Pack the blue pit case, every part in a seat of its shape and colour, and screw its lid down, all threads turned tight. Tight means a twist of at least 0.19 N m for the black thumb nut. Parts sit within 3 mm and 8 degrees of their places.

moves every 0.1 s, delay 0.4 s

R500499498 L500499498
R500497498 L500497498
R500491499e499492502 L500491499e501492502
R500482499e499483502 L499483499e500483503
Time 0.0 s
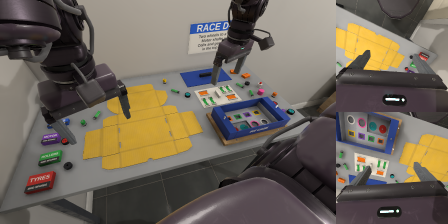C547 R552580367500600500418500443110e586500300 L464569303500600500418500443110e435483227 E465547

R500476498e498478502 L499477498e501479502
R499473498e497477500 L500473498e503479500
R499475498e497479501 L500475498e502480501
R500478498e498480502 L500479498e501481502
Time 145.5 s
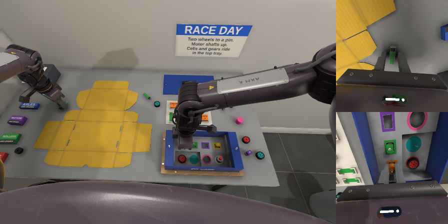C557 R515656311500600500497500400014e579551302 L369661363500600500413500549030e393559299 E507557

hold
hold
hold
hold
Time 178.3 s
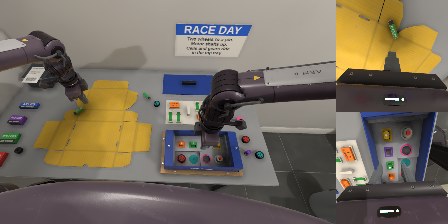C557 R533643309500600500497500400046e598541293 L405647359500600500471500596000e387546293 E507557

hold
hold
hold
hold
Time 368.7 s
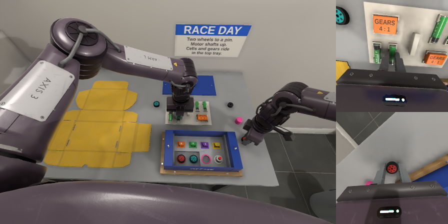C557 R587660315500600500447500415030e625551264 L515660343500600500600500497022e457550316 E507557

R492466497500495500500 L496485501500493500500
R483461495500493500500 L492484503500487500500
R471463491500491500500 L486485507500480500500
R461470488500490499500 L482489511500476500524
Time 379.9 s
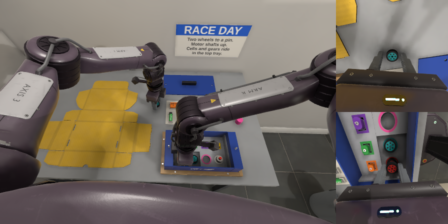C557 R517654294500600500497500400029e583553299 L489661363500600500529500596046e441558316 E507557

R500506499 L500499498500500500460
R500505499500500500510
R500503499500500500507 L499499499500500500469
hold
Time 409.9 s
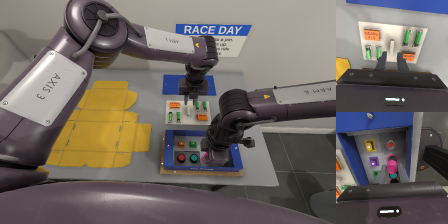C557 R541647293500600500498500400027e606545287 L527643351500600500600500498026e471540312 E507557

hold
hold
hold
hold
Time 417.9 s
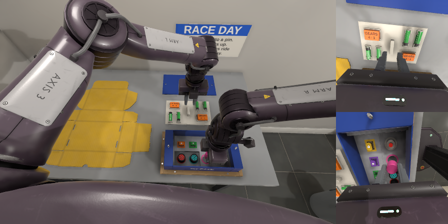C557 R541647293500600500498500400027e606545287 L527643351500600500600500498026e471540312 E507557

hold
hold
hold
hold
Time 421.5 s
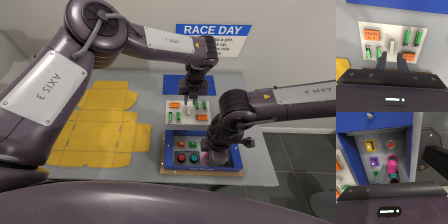C557 R541647293500600500498500400027e606545287 L527643351500600500600500498026e471540312 E507557

hold
hold
hold
hold
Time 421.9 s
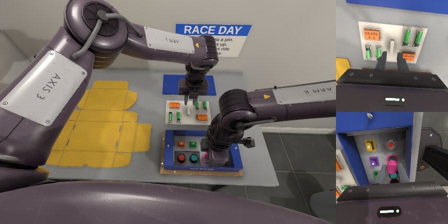C557 R541647293500600500498500400027e606545287 L527643351500600500600500498026e471540312 E507557

hold
hold
hold
hold
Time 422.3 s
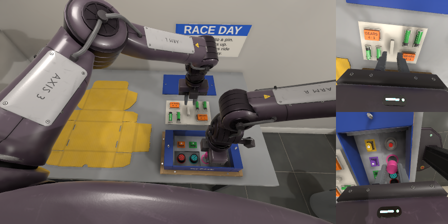C557 R541647293500600500498500400027e606545287 L527643351500600500600500498026e471540312 E507557

hold
hold
hold
hold
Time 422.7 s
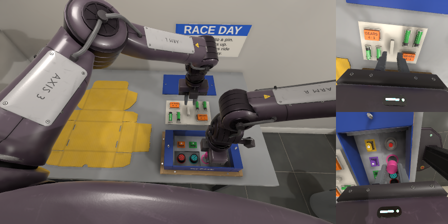C557 R541647293500600500498500400027e606545287 L527643351500600500600500498026e471540312 E507557

hold
hold
hold
hold
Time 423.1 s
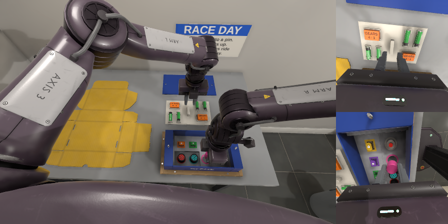C557 R541647293500600500498500400027e606545287 L527643351500600500600500498026e471540312 E507557

hold
hold
hold
hold
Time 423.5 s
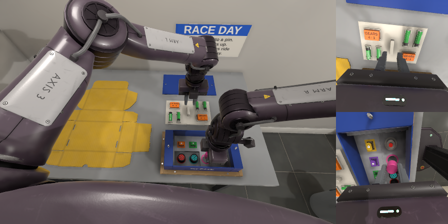C557 R541647293500600500498500400027e606545287 L527643351500600500600500498026e471540312 E507557

hold
hold
hold
hold
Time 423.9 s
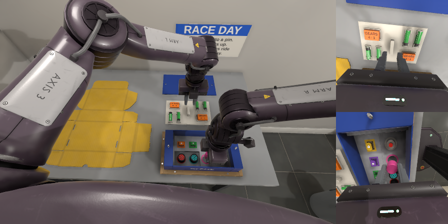C557 R541647293500600500498500400027e606545287 L527643351500600500600500498026e471540312 E507557

hold
hold
hold
hold
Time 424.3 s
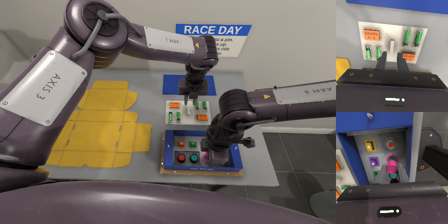C557 R541647293500600500498500400027e606545287 L527643351500600500600500498026e471540312 E507557

hold
hold
hold
hold
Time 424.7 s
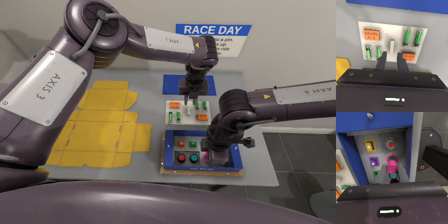C557 R541647293500600500498500400027e606545287 L527643351500600500600500498026e471540312 E507557

hold
hold
hold
hold
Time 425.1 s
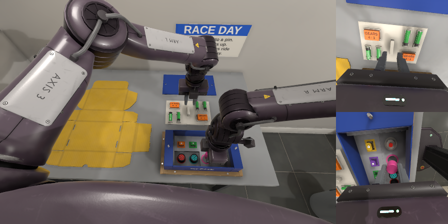C557 R541647293500600500498500400027e606545287 L527643351500600500600500498026e471540312 E507557

hold
hold
hold
hold
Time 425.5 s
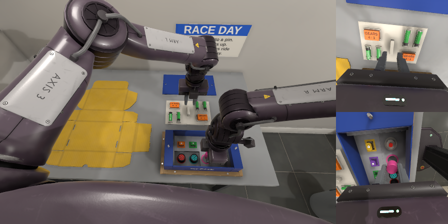C557 R541647293500600500498500400027e606545287 L527643351500600500600500498026e471540312 E507557

hold
hold
hold
hold
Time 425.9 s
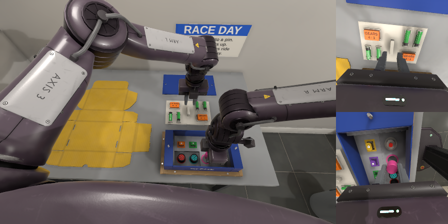C557 R541647293500600500498500400027e606545287 L527643351500600500600500498026e471540312 E507557

hold
hold
hold
hold
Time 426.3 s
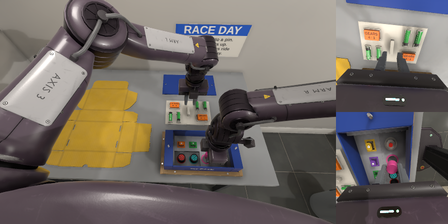C557 R541647293500600500498500400027e606545287 L527643351500600500600500498026e471540312 E507557

hold
hold
hold
hold
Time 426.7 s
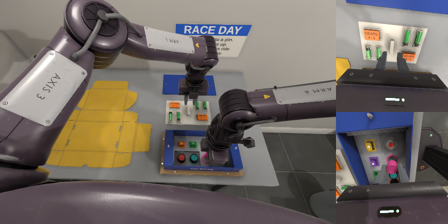C557 R541647293500600500498500400027e606545287 L527643351500600500600500498026e471540312 E507557

hold
hold
hold
hold
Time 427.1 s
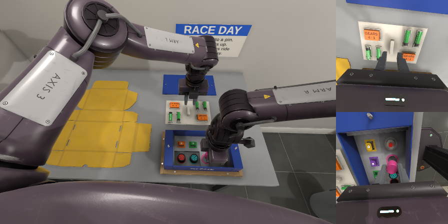C557 R541647293500600500498500400027e606545287 L527643351500600500600500498026e471540312 E507557

hold
hold
hold
hold
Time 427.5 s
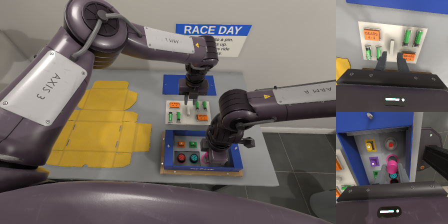C557 R541647293500600500498500400027e606545287 L527643351500600500600500498026e471540312 E507557

hold
hold
hold
hold
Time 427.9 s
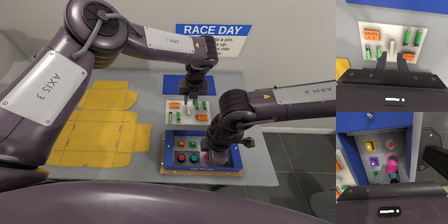C557 R541647293500600500498500400027e606545287 L527643351500600500600500498026e471540312 E507557

hold
hold
hold
hold
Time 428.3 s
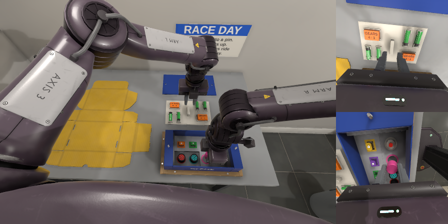C557 R541647293500600500498500400027e606545287 L527643351500600500600500498026e471540312 E507557

hold
hold
hold
hold
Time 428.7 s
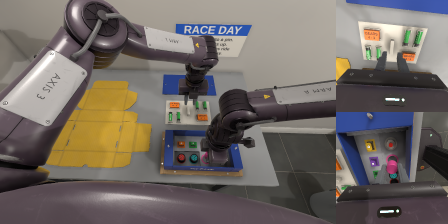C557 R541647293500600500498500400027e606545287 L527643351500600500600500498026e471540312 E507557

hold
hold
hold
hold
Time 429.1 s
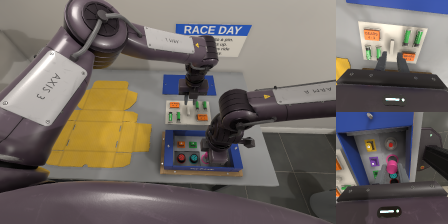C557 R541647293500600500498500400027e606545287 L527643351500600500600500498026e471540312 E507557

hold
hold
hold
hold
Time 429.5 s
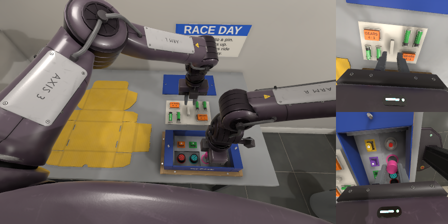C557 R541647293500600500498500400027e606545287 L527643351500600500600500498026e471540312 E507557

hold
hold
hold
hold
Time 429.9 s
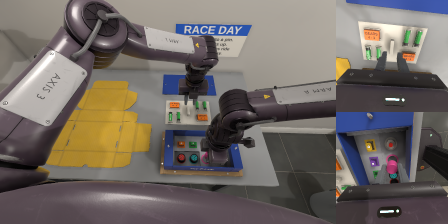C557 R541647293500600500498500400027e606545287 L527643351500600500600500498026e471540312 E507557

hold
hold
hold
hold
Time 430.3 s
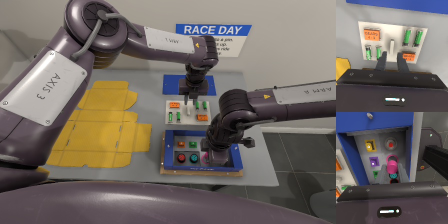C557 R541647293500600500498500400027e606545287 L527643351500600500600500498026e471540312 E507557

hold
hold
hold
hold
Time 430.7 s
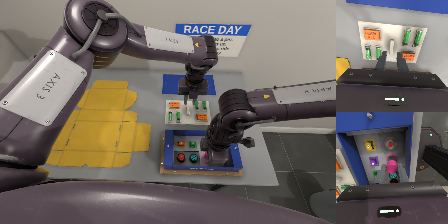C557 R541647293500600500498500400027e606545287 L527643351500600500600500498026e471540312 E507557

hold
hold
hold
hold
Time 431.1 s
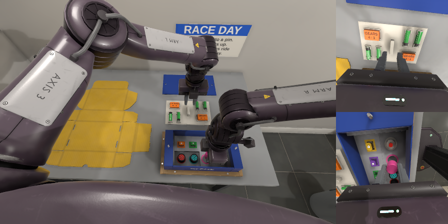C557 R541647293500600500498500400027e606545287 L527643351500600500600500498026e471540312 E507557

hold
hold
hold
hold
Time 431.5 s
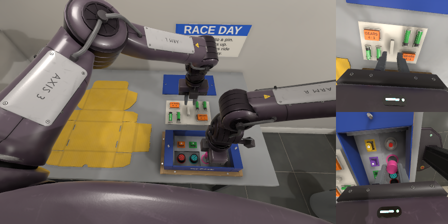C557 R541647293500600500498500400027e606545287 L527643351500600500600500498026e471540312 E507557

hold
hold
hold
hold
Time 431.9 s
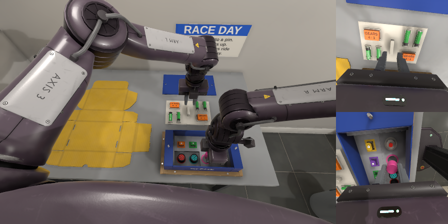C557 R541647293500600500498500400027e606545287 L527643351500600500600500498026e471540312 E507557

hold
hold
hold
hold
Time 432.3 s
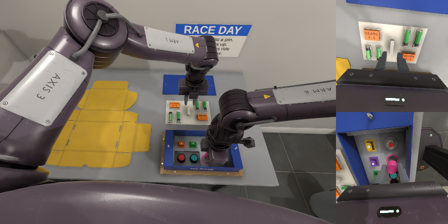C557 R541647293500600500498500400027e606545287 L527643351500600500600500498026e471540312 E507557

hold
hold
hold
hold
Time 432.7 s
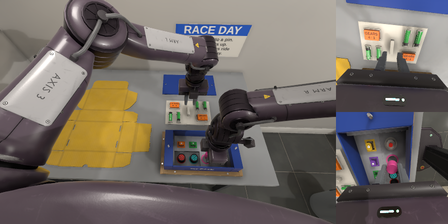C557 R541647293500600500498500400027e606545287 L527643351500600500600500498026e471540312 E507557

hold
hold
hold
hold
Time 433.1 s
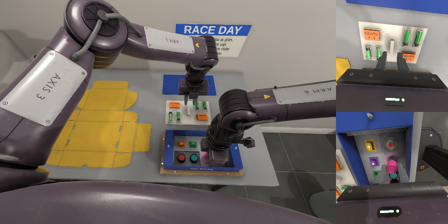C557 R541647293500600500498500400027e606545287 L527643351500600500600500498026e471540312 E507557

hold
hold
hold
hold
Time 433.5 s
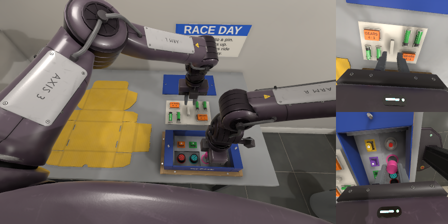C557 R541647293500600500498500400027e606545287 L527643351500600500600500498026e471540312 E507557

hold
hold
hold
hold
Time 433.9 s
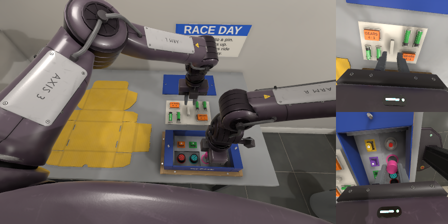C557 R541647293500600500498500400027e606545287 L527643351500600500600500498026e471540312 E507557

R499507499 L499504498
R500514498 L499511498e503513501
R500516499 L498521499e503522502
R499514499 L498528499e504528501
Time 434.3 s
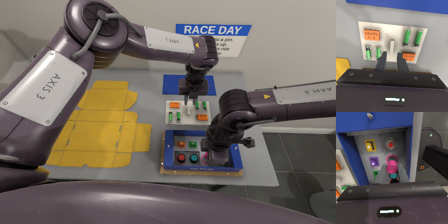C557 R541647293500600500498500400027e606545287 L527643351500600500600500498026e471540312 E507557

R499511499 L499528498e505529499
R499507499 L499523498e506523498
L499515499e505516497
L499509499e504513498
